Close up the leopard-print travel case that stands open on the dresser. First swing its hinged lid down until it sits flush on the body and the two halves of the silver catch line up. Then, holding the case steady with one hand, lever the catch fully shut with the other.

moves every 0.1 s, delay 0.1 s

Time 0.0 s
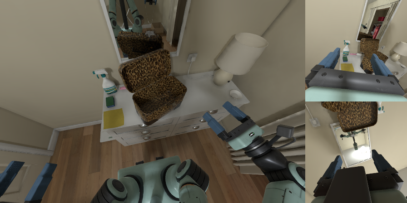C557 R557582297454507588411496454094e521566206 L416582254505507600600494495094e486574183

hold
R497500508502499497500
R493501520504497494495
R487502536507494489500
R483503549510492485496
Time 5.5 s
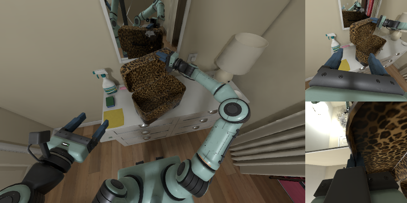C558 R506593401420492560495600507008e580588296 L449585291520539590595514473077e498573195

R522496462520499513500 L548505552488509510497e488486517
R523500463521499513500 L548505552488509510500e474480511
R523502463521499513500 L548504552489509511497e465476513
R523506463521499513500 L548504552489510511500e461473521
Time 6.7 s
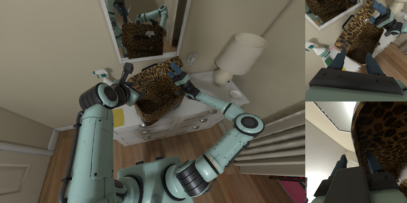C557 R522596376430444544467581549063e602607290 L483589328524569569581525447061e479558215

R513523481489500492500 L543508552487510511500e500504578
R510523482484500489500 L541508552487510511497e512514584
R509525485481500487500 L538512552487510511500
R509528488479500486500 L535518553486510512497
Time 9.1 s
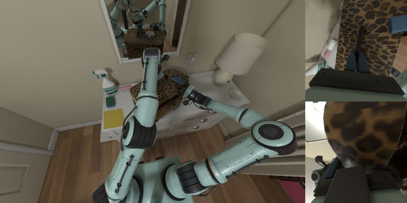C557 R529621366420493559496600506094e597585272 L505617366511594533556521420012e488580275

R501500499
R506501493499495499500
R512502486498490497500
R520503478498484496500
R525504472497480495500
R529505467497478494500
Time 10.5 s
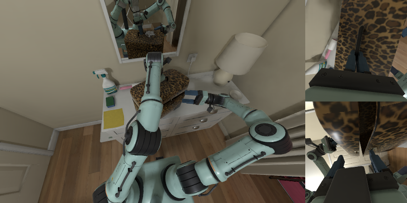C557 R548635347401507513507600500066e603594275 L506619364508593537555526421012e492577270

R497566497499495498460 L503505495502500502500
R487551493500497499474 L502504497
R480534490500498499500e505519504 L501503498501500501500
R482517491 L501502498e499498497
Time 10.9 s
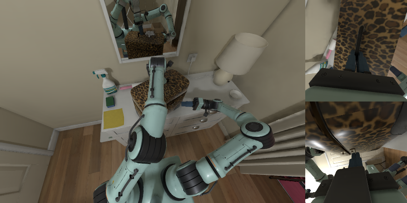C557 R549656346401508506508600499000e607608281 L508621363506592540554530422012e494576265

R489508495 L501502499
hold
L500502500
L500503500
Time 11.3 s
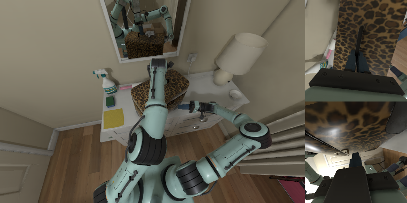C557 R544660344401509506509600500000e608610281 L508621362505591540554531422012e495576265

hold
L500503500
hold
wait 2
R490499500 L499503501
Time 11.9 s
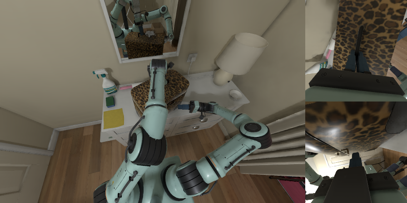C557 R544660344401509506509600500000e608610281 L508622362506591540554531422012e495576264

R481497500 L499504501
R476493498
R480488498
R489484499
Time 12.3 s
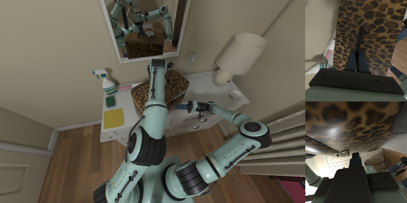C557 R540659344401509505509600500000e607609282 L508622362506591540554531422012e494576265

R496480500
R499477501
R499475500
R495475498 L500504501500499500500
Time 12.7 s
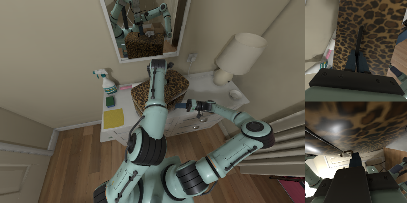C557 R538654344401509506509600499000e606604281 L508622362506591540554531422012e494575264

R493477496
R490479494
R489482493
R488486493
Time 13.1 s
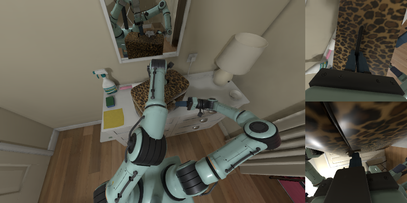C557 R536647343401509506509600500000e604599279 L508622362506591541554531422012e495575264

R488490493
R490493494
R492496495
hold
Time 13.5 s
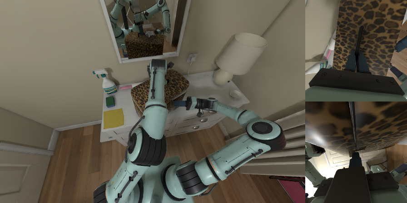C557 R533643341401509506509600500000e602594277 L508622362506591541554532422012e495575264

hold
R496498498 L501504500
hold
hold
hold
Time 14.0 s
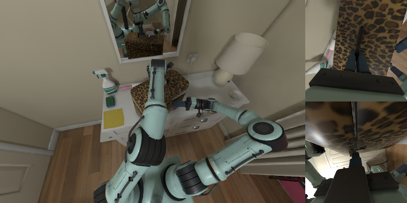C557 R532643340401509506509600499000e602593276 L507622362506591541553532422012e494575264

R504498501500499500510 L502503500
R514497504500499500514 L502502500500499500516
R529495511 L502501500
R544494516500500500517 L502499500
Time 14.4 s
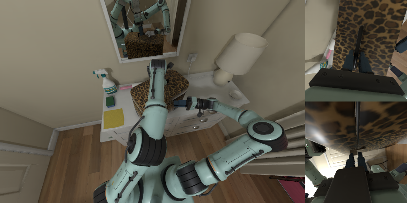C557 R534642340401509506509600499014e602593276 L508622362506591540554531422028e495575264

R552490519 L500493498
R555487519500500500520 L499486494500500499507
R555484520 L498472488
R555483520500500500519 L497460481500500500540
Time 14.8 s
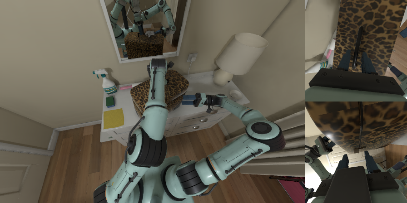C557 R549639346401509505509600500051e603596277 L508620361506591541554532422035e495575264

R554482520 L493455468500500500540
R551482519 L489458460500500500515
R538487514 L490471465499500500500
L493484478e501492481
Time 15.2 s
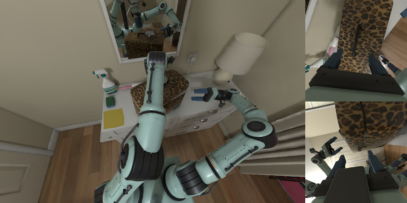C557 R566633352401509505509600499070e605602280 L506607352506591541554532422080e492570257

R509497503500500501510 L497495490e509502492
R509497504 L496497489e513503489
R515495506 L493494480e509497479
R515495506 L492493478e504494478
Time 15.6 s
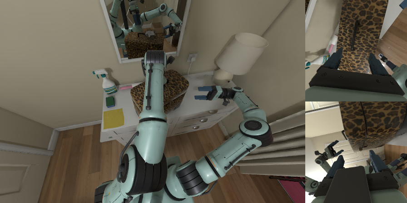C558 R571632353401509505509600500080e605605282 L504604347506591540554531422080e493568251

Le500495483
R504499502 L497498493
hold
hold
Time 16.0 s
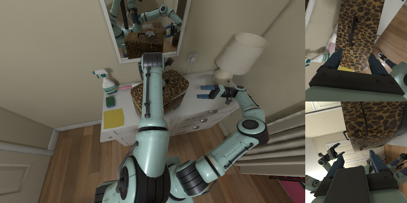C558 R574631355401508505508600500080e605608284 L502603342506591540554531422080e494567246

hold
hold
hold
hold
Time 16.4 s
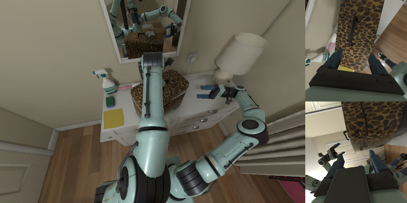C557 R574631355400508505508600500080e605608284 L502603342506591540554531422080e494567246

hold
hold
hold
hold
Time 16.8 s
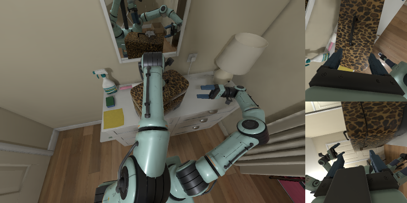C557 R574631355400508505508600500080e605608284 L502603342506591540554531422080e494567246

done
